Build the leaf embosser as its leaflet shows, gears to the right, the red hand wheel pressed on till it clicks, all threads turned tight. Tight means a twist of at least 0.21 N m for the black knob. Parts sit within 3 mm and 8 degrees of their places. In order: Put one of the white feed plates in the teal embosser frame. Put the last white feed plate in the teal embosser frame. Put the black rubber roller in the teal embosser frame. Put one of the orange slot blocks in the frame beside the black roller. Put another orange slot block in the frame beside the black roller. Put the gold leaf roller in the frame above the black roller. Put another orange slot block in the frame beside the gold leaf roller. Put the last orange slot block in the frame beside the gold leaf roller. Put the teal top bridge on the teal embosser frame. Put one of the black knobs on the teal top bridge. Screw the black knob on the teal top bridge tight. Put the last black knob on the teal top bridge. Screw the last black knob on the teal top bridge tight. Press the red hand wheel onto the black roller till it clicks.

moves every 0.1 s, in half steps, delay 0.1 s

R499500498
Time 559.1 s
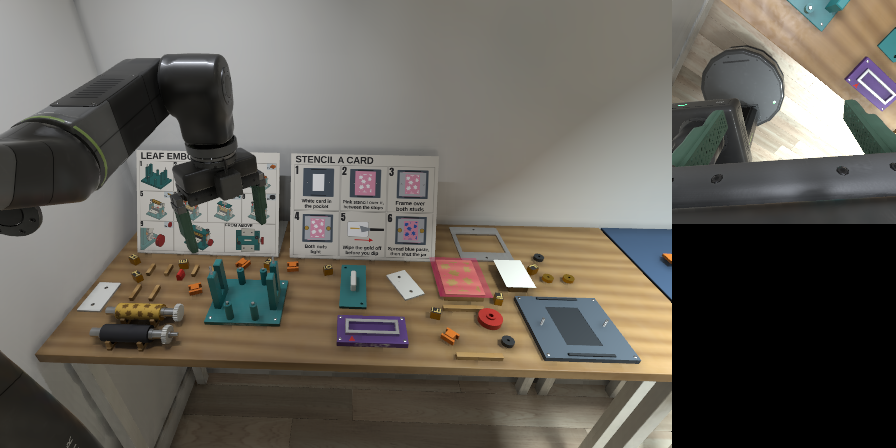C534 R456592373500600500576500565110e439526282

B499497500
B498490500
B496480500
B494470500
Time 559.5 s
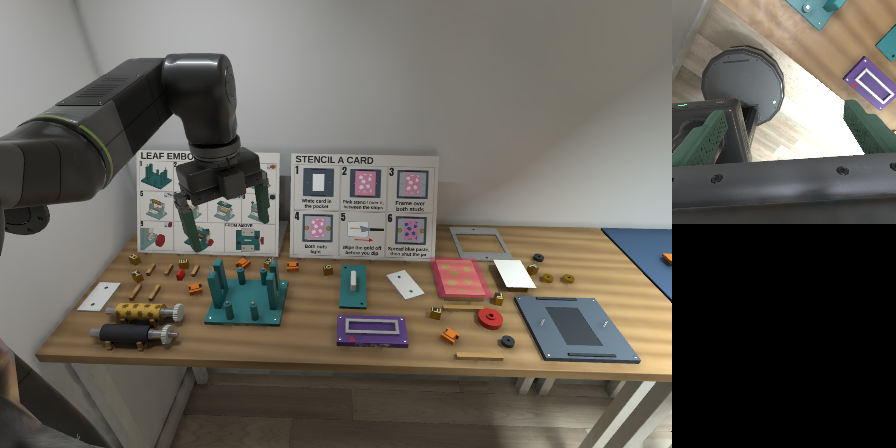C534 R459592375500600500576500565110e443526284

B493460500
B491453500
B490447500
B489441500
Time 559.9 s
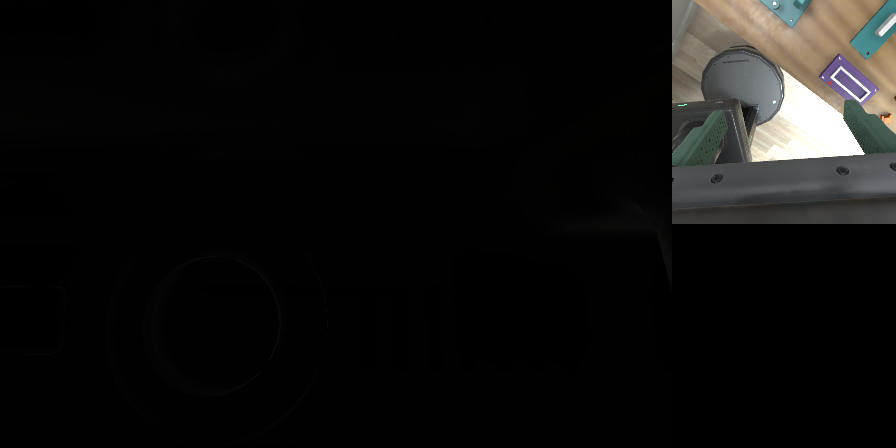C534 R477592385500600500576500565110e461526294

B488437500
B487436500
B487435500
B488436500
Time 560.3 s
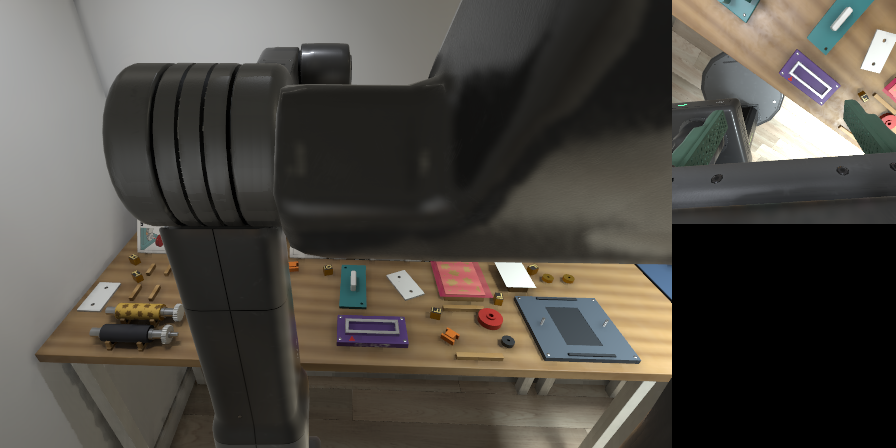C534 R503592399500600500576500565110e486526308

B489439500
B489443500
B490449500
B491456500
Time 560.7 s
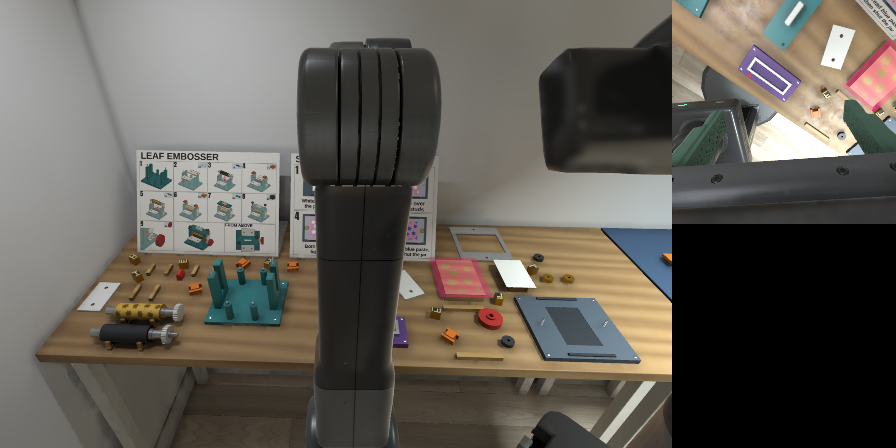C534 R523592411500600500576500565110e504526318

R496498498 B493464500
B495473500
B497483500
B498493500
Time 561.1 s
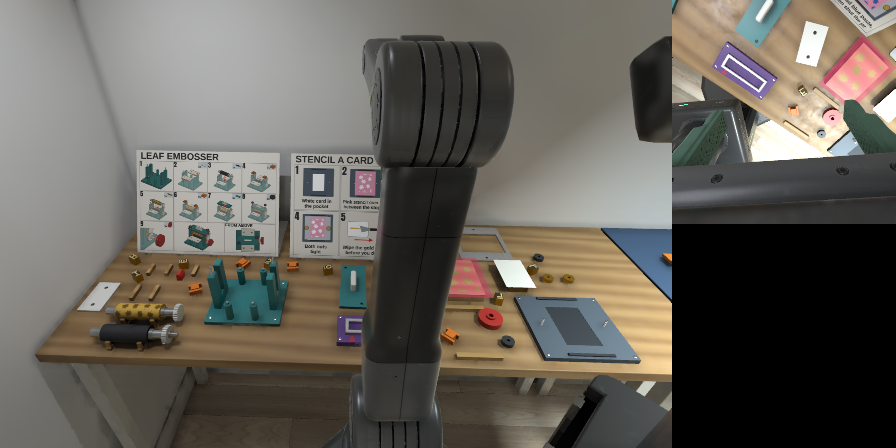C534 R537592418500600500576500565110e520526327

hold
hold
hold
hold
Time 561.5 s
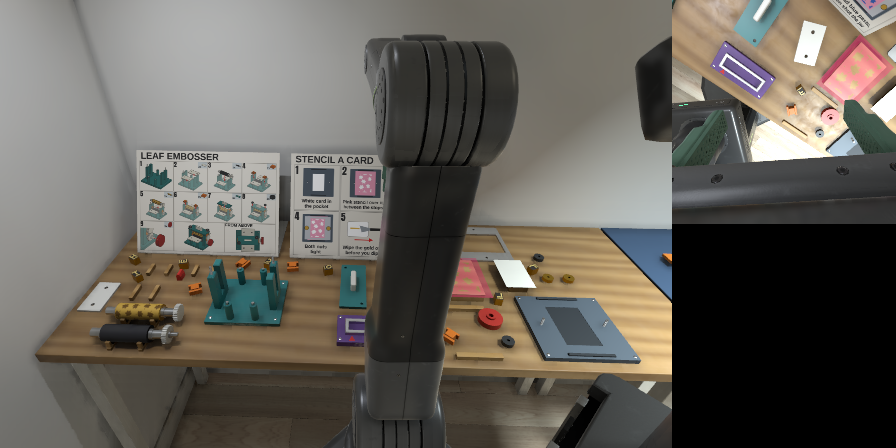C534 R537592418500600500576500565110e520526327

hold
hold
R502510503500504500500
R506524510500508500460
R510556517500510500500
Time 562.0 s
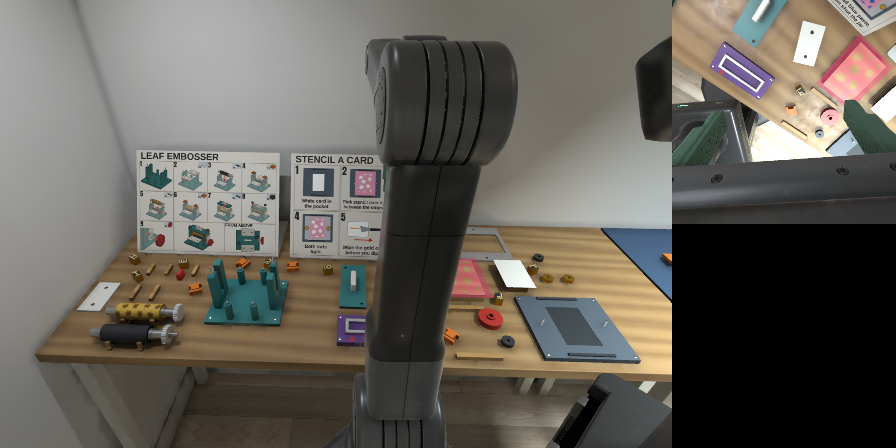C534 R537594419500600500578500563110e520527329

R513584518500510500500
R513596518500512500500
R511596519502512499500
R510594517502512499500
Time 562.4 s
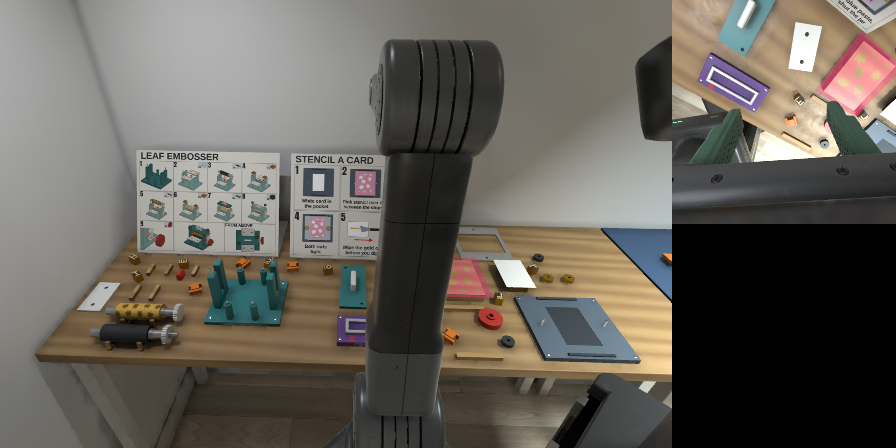C534 R540612423500600500583500556070e521528338

R512594516500512500500
R513596518500510500500
R511596519502510499500
R510596517502512499500
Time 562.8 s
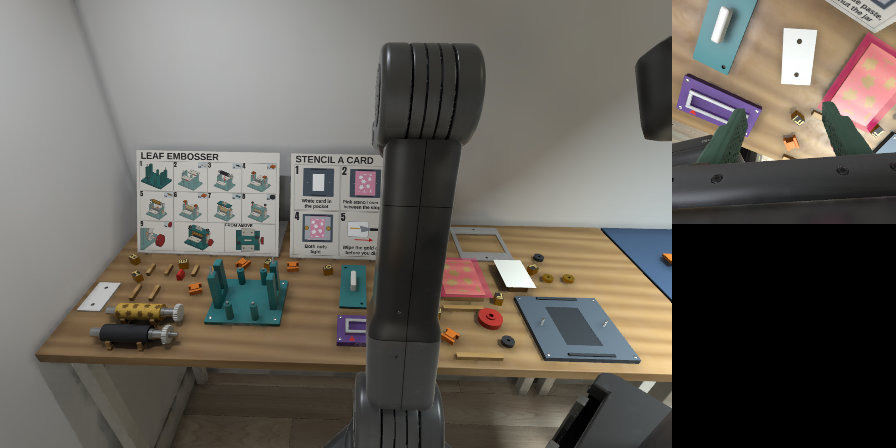C534 R543634428500600499587500549070e522531351

R512594516502512499500
R512594516500512500500
R511588514500510500500
R507570508502508499500
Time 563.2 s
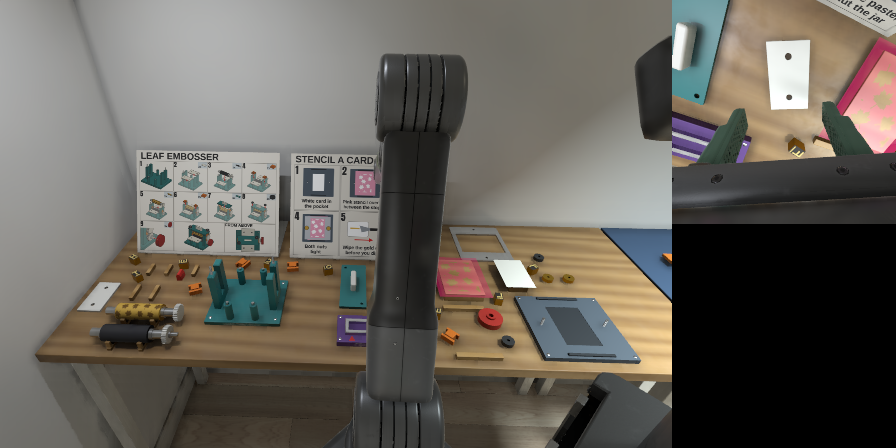C534 R546655432500600499591500541070e524537367

R501548502502506499500
R499522498
hold
hold
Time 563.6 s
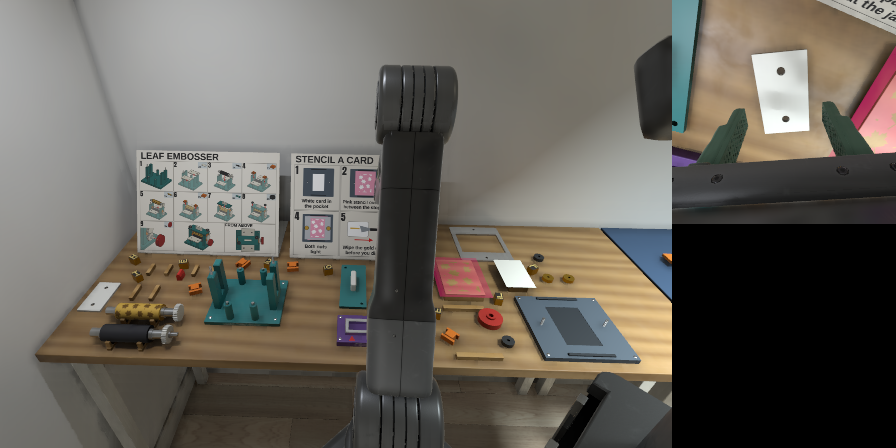C534 R546664433500600500593500537070e524539372

hold
R499500498
R499510498
R499528498
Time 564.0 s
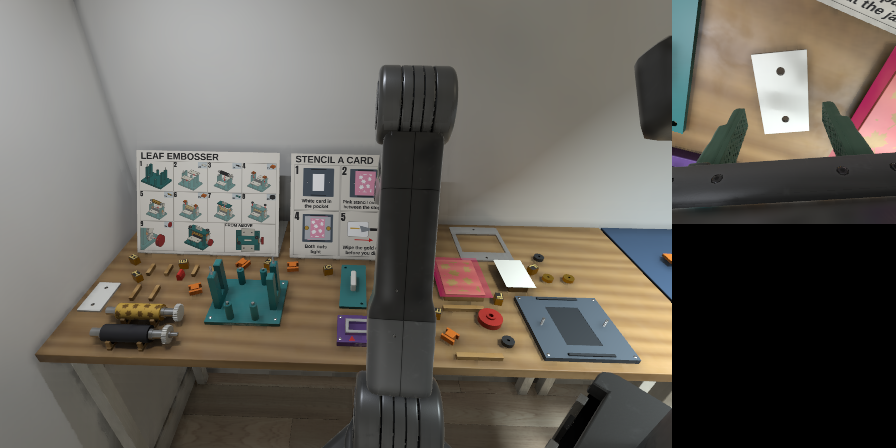C534 R546665433500600500593500537070e524540372

R497538499
R498540497501500502500
R498536497
R499528498
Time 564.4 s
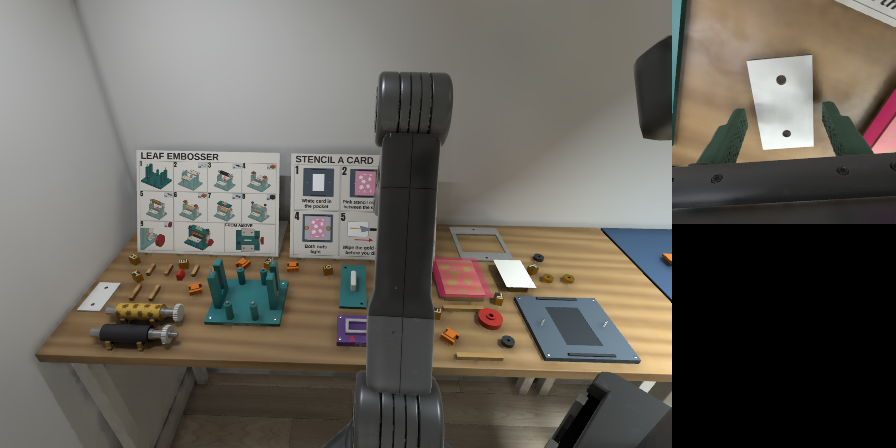C534 R546674433499600500593501537070e525543378

R499518498
hold
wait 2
R499500498500500500478
hold
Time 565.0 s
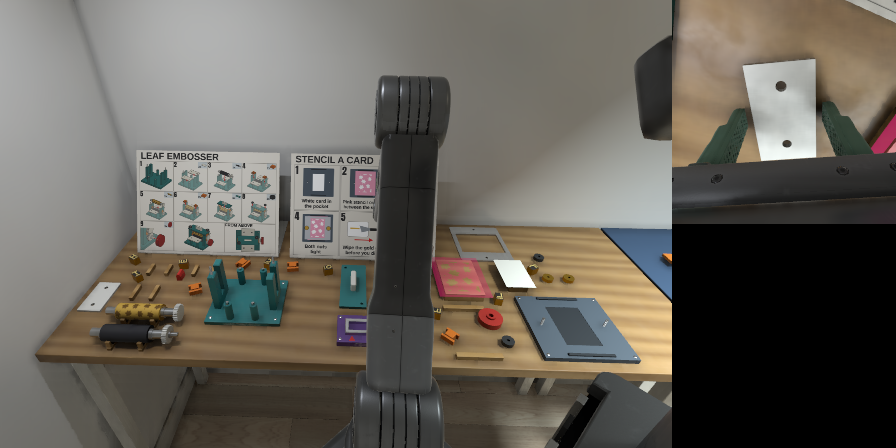C534 R546676433500600500593500537070e525544380

hold
hold
hold
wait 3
R499464498500496500500
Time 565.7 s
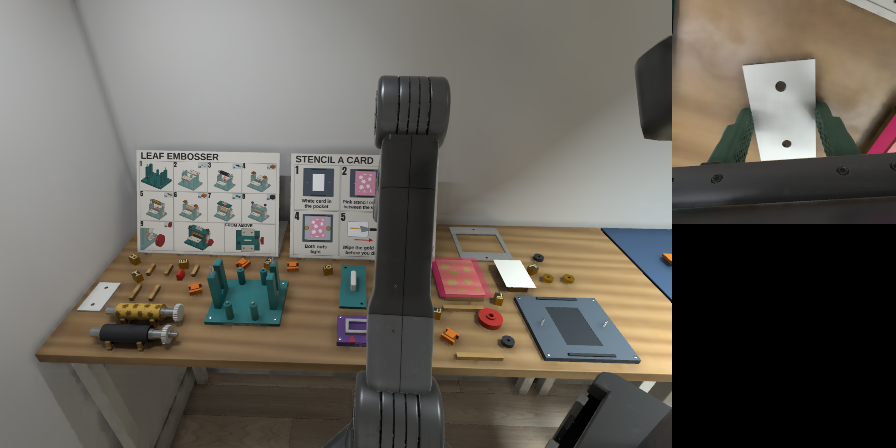C534 R546676433500600500593500537057e525544380

R499428498500490500500
R496404498500484500500
R487400498500478500500
R461410497500474500500
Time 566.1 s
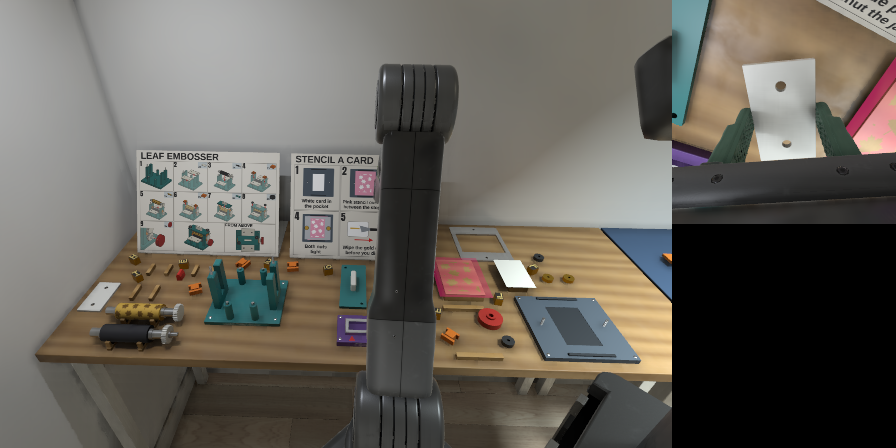C534 R545660433500600500589500546057e524539371

R433426498500474500500
R413448498500474500500
R401468498500474500500
R394478498500474500500
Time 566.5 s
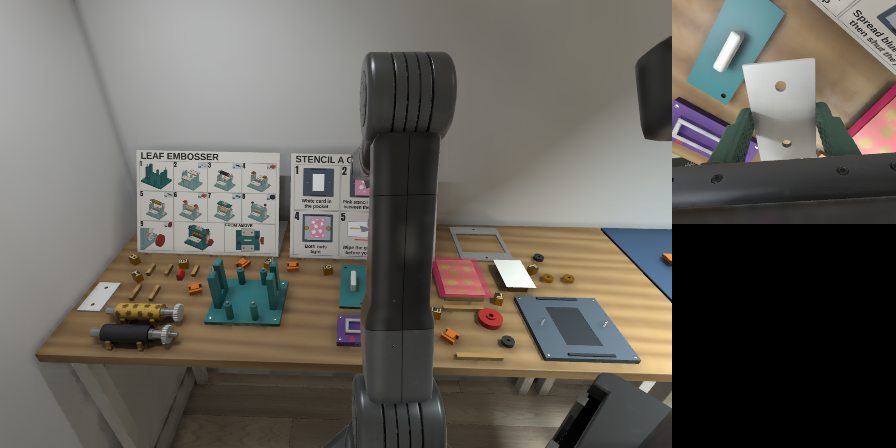C534 R530646432500600500578499563057e519533359

R394480498501474502500
R394480498499476503500
R394480498498476501500
R394482498500474500500
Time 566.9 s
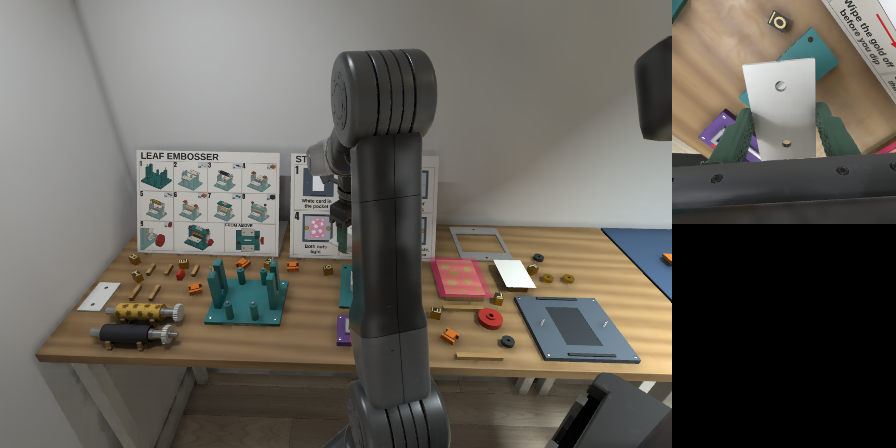C534 R503641432500600500562500578057e509532355

R394482498501474502500
R394482498501474502500
R394480498501474502500
R396480497499474503500
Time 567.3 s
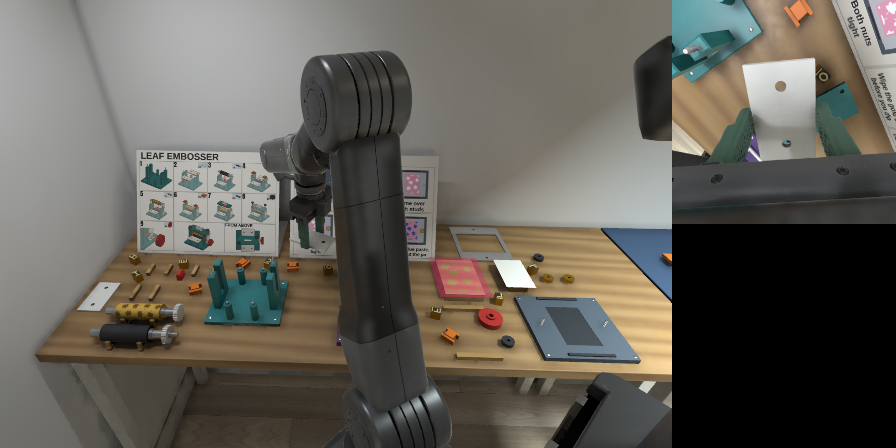C534 R480637432500600501545499589057e502533354

R397482498498476501500
R395486499500476500500
R397492498501474502500
R407518497501474502500
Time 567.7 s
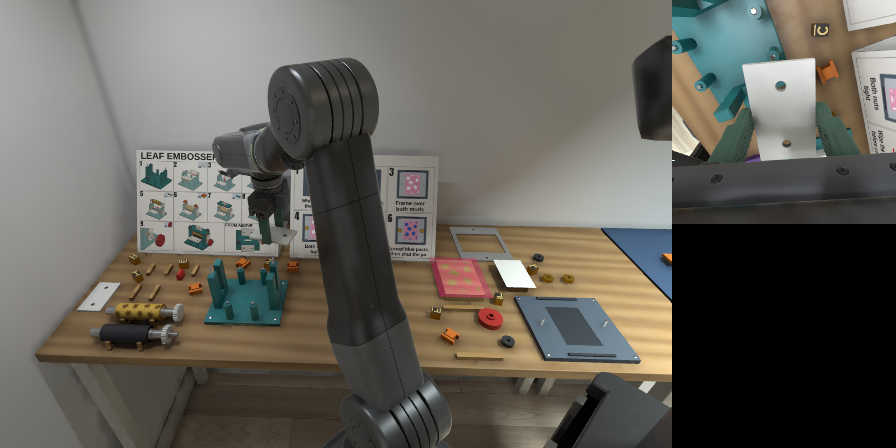C534 R459634432500600500529500596057e495535356

R425546498501474502500
R455576499500474500500
R483590499500476500500
R499578498501484502500
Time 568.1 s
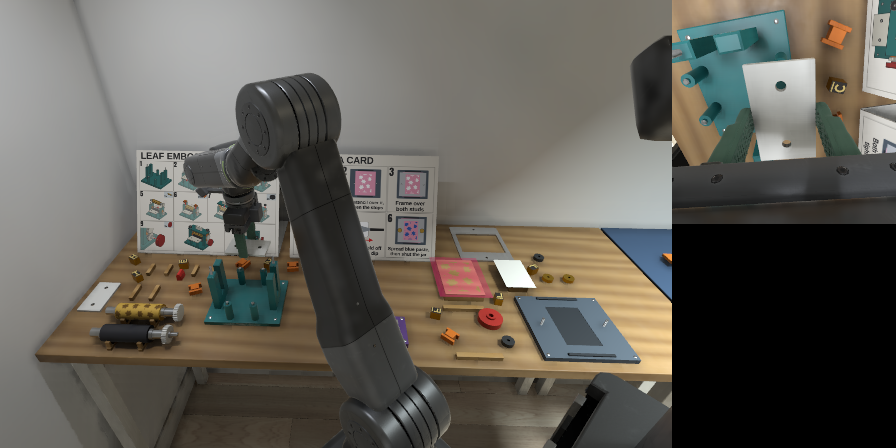C534 R445647432501600500509500600057e485541361

R503554498501492502500
R503526498
R502508499
hold
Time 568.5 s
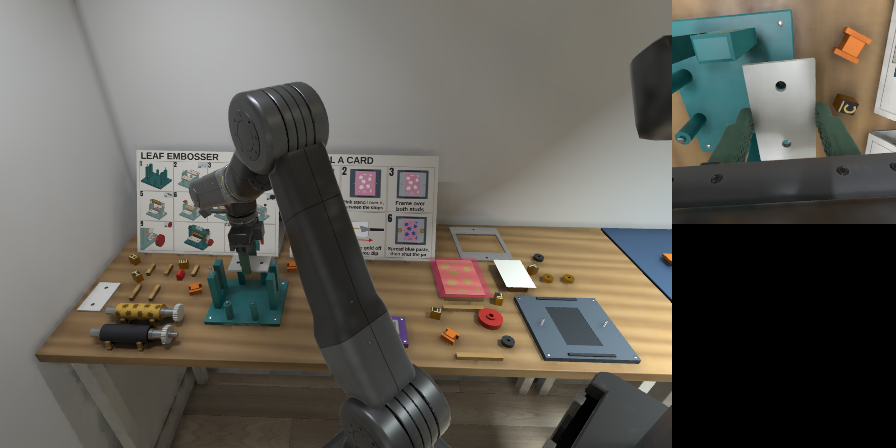C534 R445657432500600500504500600057e481544365

R502498499
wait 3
R502496496
hold
hold
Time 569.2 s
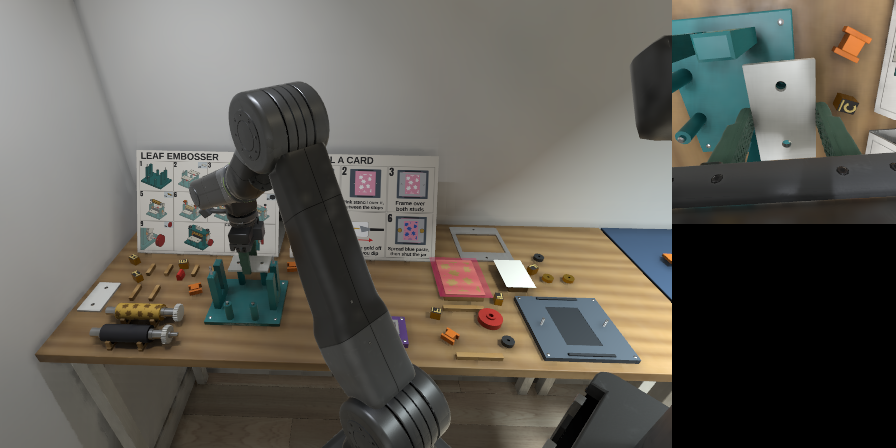C534 R445657432500600500504500600057e481544365

hold
R500506500
R501514502498502501500
R501516502
R501514502
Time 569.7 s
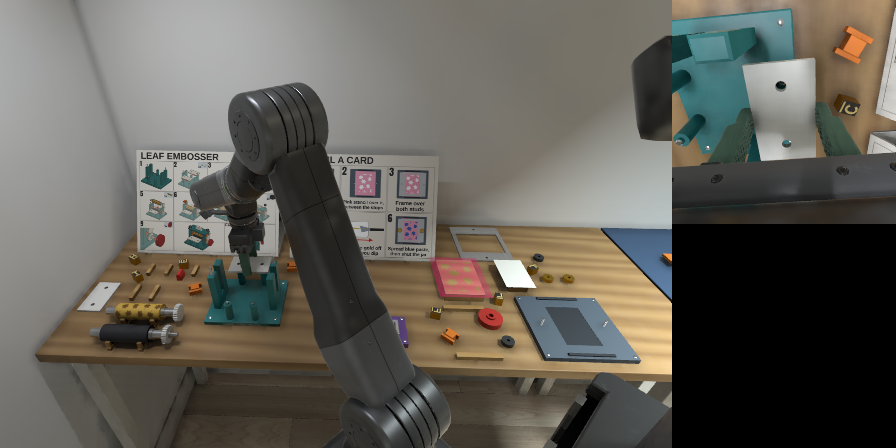C534 R445659432500600500505500600057e480545367

R502512499
R501510497
hold
R502500499
